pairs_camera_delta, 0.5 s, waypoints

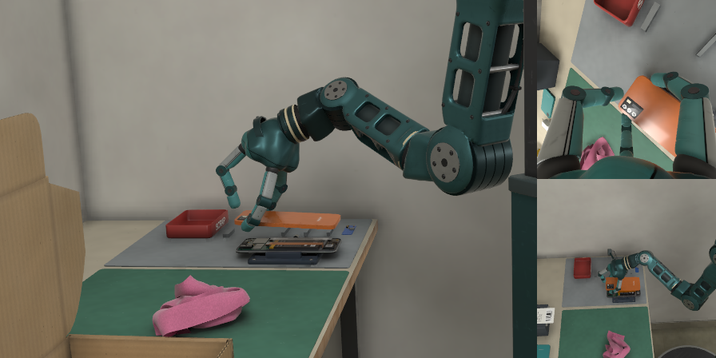R -44 49 1455, -43 86 28, 87 47 -11, 57, tips 0 -14 143, 42 24 152, -42 24 152. Base. Camera 395, -6 -98 -19

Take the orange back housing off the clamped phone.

position x=+8 y=-10 z=+106 rotation rx=-0.1 ry=+0.1 rz=-0.7 grip=-15 thumb thumb_x=+0 thumb_y=+0 thumb_z=+0 index index_x=-45 index_y=-26 index_z=-21 middle middle_x=+44 middle_y=-26 middle_z=-20 | base forward=+0 left=+0 turn_left=+0.0
